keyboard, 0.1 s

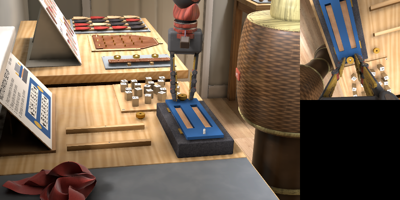R 100 486 1325, 0 100 0, -100 0 3, 33. Camera 555, 1 36 93, 100 -1 0

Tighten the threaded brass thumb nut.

> q12
